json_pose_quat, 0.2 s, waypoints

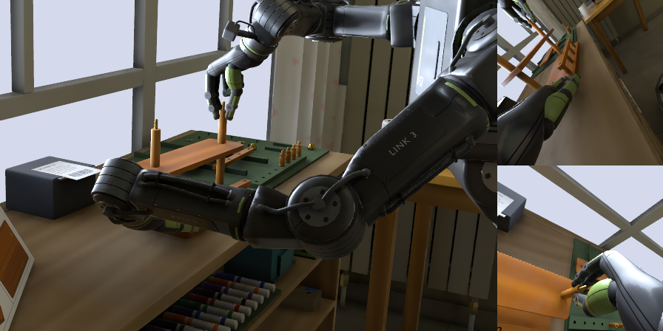R 423 -265 168, 0 -1 -100, 77 -64 0, 4, tips 11 37 124, 22 57 125, 4 56 125, -10 43 56, -22 42 51. L 498 47 -22, -4 -21 -98, 23 95 -22, 30, tips 56 -104 74, 27 -144 97, 4 -154 101, -18 -145 97, -40 -123 85. Base. Camera 372 1247 469, 0 -97 -26, -100 -1 6
{"right": {"position": [0.423, -0.265, 0.168], "rotation": [0.002, 0.906, 0.423, -0.004], "gripper": 0.004, "thumb": [0.011, 0.037, 0.124], "index": [0.022, 0.057, 0.125], "middle": [0.004, 0.056, 0.125], "ring": [-0.010, 0.043, 0.056], "little": [-0.022, 0.042, 0.051]}, "left": {"position": [0.498, 0.047, -0.022], "rotation": [0.005, -0.119, -0.987, 0.109], "gripper": 0.030, "thumb": [0.056, -0.104, 0.074], "index": [0.027, -0.144, 0.097], "middle": [0.004, -0.154, 0.101], "ring": [-0.018, -0.145, 0.097], "little": [-0.040, -0.123, 0.085]}, "base": [0.000, 0.000, 0.000]}

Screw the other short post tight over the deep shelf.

{"right": {"position": [0.423, -0.263, 0.168], "rotation": [-0.002, 0.860, 0.511, -0.005], "gripper": 0.009, "thumb": [0.011, 0.034, 0.124], "index": [0.023, 0.060, 0.125], "middle": [0.004, 0.059, 0.125], "ring": [-0.010, 0.042, 0.056], "little": [-0.021, 0.041, 0.051]}, "left": {"position": [0.497, 0.050, -0.032], "rotation": [0.009, -0.117, -0.990, 0.078], "gripper": 0.015, "thumb": [0.056, -0.104, 0.075], "index": [0.027, -0.143, 0.097], "middle": [0.005, -0.133, 0.119], "little": [-0.040, -0.124, 0.084]}}
